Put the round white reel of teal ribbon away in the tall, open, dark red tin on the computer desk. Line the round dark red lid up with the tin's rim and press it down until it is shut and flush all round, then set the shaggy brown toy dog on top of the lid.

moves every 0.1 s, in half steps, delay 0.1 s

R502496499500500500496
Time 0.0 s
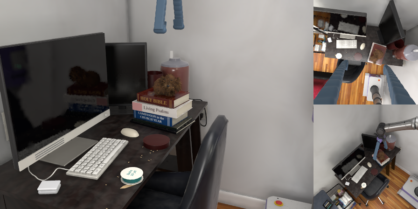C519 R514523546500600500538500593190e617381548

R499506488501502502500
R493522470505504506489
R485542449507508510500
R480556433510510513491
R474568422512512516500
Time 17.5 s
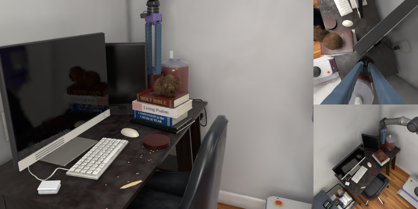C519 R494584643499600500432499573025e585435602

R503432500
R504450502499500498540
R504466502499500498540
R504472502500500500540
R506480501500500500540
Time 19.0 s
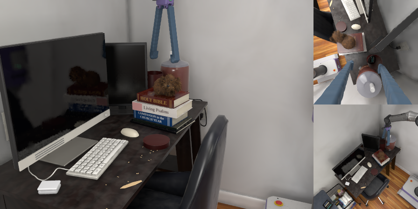C519 R511566632498600501432498573136e599409595

R550488400
R521492387
R494496382
R482498382
R476498384
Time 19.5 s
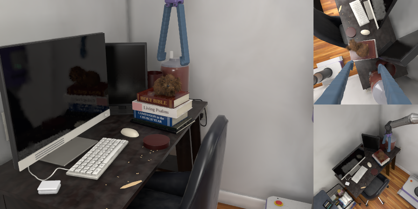C519 R519564603499600501432498573136e606395579

R476498384
R474498382
R476498384
R476502384
R476508384
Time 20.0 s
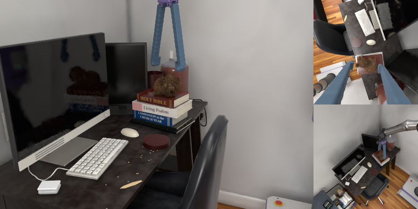C519 R512565571500600502432499573136e601396562

R477518385
R476528391
R478546397496508501500
R479564406496518501500
R482582419497522502500
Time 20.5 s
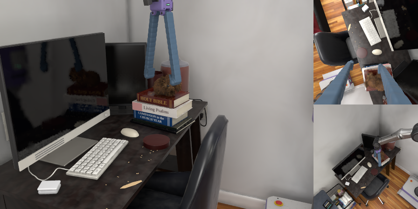C519 R505574541501600501435499576136e594403545

R487592432497522502500
R487598442497520502500
R490602450497520502500
R492602463498514504500
R495592476498506504500
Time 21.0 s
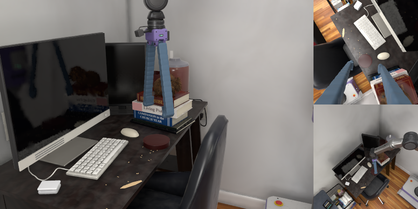C519 R501601524501600501451500587136e582421534

R499570488
R500548497
R503522500
hold
hold
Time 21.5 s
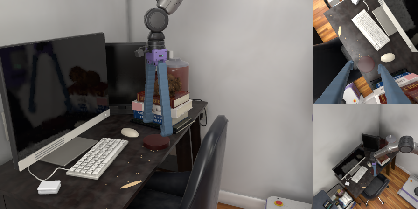C519 R501617522500600500453500588136e576433532

hold
hold
hold
R500494500
hold
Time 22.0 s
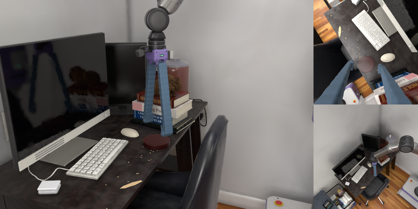C519 R501616522500600500453500588136e576432532

R500496500
hold
hold
R501518502
R498540504
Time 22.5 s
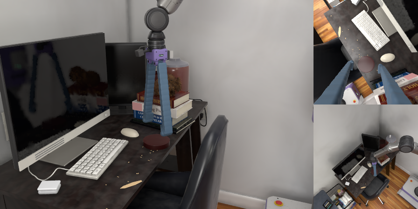C519 R501617522500600500453500588136e576432532

R497552502
R498550501
R500544500
R500536500
R503522500
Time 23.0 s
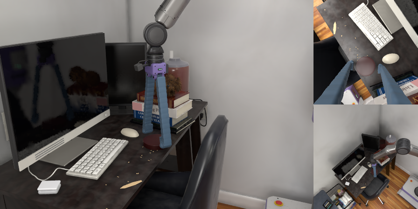C519 R500630523500600500453500588136e572442532

R503508500500502500465
R502500499
hold
hold
R503492500
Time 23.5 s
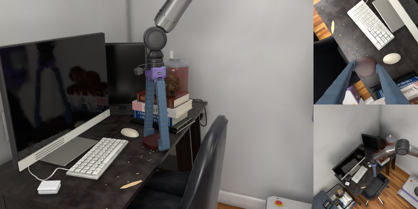C519 R500633523500600500453500588112e570445532

R503472500
R501446502
R501414504
R500394510
R494384522
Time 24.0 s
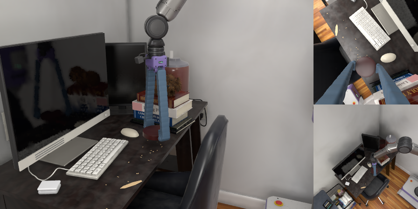C519 R500620524499600500453500588112e574437533

R491384532
R490384537
R491384542
R489386543
R488386544
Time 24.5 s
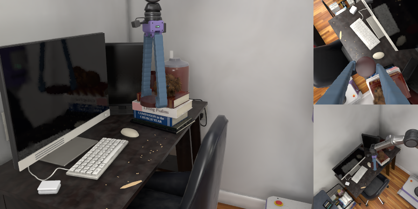C519 R497588533500600499453500588112e583419540

R491390552
R499398558
R508410574
R517426590
R528450604
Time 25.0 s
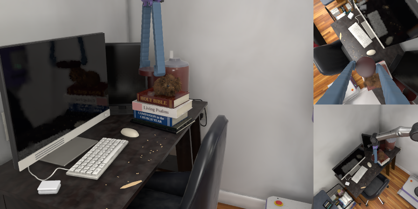C519 R496562550500600499453501588112e591406549

R537470610
R543490611
R544498609
R547504610
R545502611
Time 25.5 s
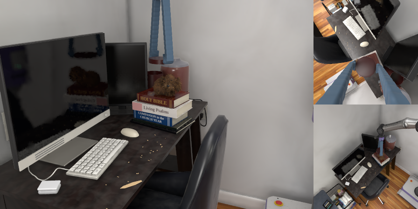C519 R506557581500600499453501588112e599398565

R544502609
R547504610
R544504612
R537502612
R515504614
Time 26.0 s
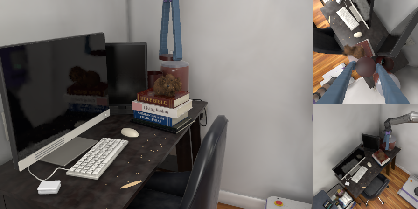C519 R517559612500600498453501588112e605396581

R488506614
R455508603
R430508587
R417508569
R418510554
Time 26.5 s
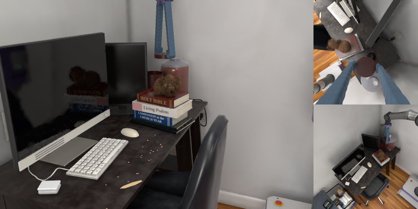C519 R507561639502600498453503588112e598411598

R433510530
R450506510
R474500499
hold
hold
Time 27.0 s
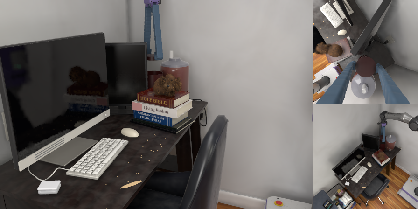C519 R494564645501600500453501588112e588430602

R501516494506500505500
R499538488513500508500
R502548483517500510500
R505546484516500508500
R509544488511500504500
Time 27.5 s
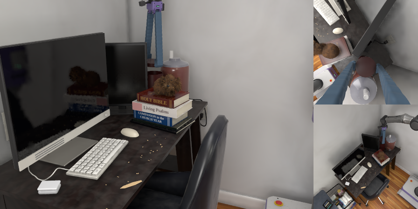C519 R494573643495599509454490588112e590423597

R508538491
R506526495
R504516499
R501510502
R500504503
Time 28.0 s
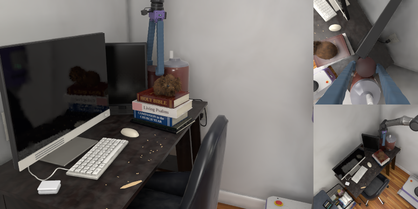C519 R495582641494599512454486588112e589422594

R499498506
R499496508
R499498508493500498500
R498504504486500495500
R500510503484500492500
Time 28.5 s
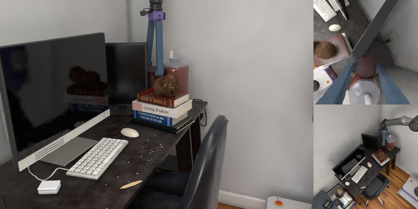C519 R494583643496600509454490588112e588425597

R501512502485500494500
R502514499
R502516499498498501500
R503508498
hold
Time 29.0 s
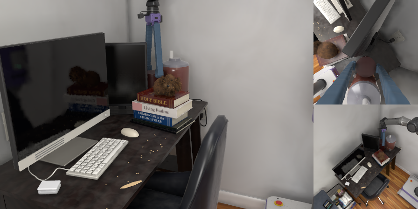C519 R494587643500600499453500588112e585437603

hold
R503502500500500500518
hold
hold
hold
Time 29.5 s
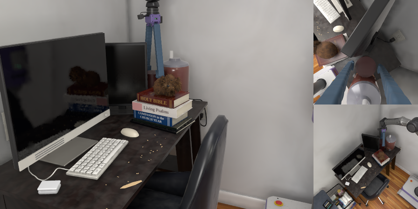C519 R494588643500600500453500588130e585437603

R502484499
R500468500
R502454499
R503448500
R503454500
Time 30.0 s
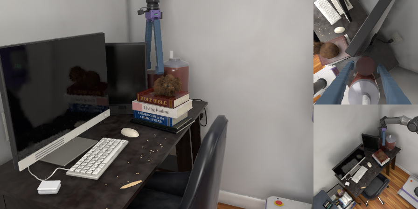C519 R494581643499600500453500588130e586434603

R502466499
R500478497500500500460
R502492496500500500460
R503504498500500500460
R502510499500500500460
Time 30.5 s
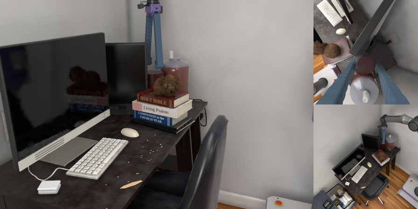C519 R494576643499600500453500588095e587431602

R503508500500500500460
R503500500500500500472
R502496499
hold
hold
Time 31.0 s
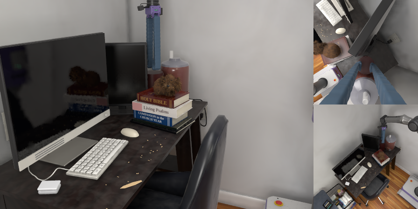C519 R494578643500600500453500588045e587432602

R503510500
R503524500
R500526500
R500520500
R502518499
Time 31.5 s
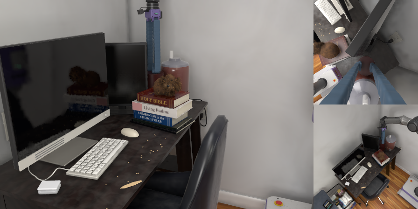C519 R494582643500600500453500588045e586434602

R502528499
R502538499
R502544499
R502544499
hold
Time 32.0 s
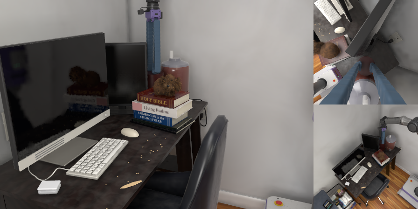C519 R494583643500600500453500588045e585435603

hold
R502520499
R503494498
R514456489500496500500
R531422474500490500500
R554424452501478502500
